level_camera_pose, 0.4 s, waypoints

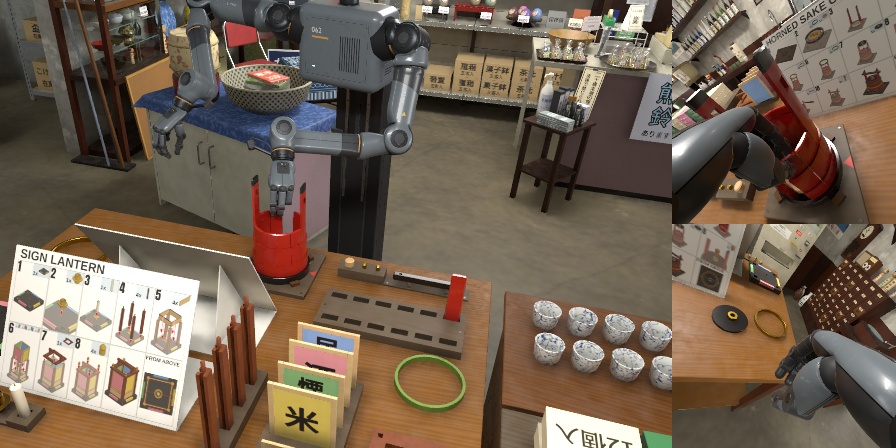R -484 730 1620, 0 100 0, -74 0 -68, 17, tips 17 30 123, 25 64 125, 6 63 125, -13 40 67. L -140 776 1357, -7 99 -12, -17 10 98, 3, tips 17 -37 123, 24 -57 124, 6 -56 125, -14 -43 57. Base. Camera 938, 2 51 86, 100 -4 0
R379682655500600500426500432017t500500500i500500500m500500500r500500500 L465694589493599488483510598003t500500500i500500500m500500500r500500500 B500500500

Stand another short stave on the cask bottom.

Ri500501500 L465694589493599488483510598014t500506500i500494500m500493500r500501502
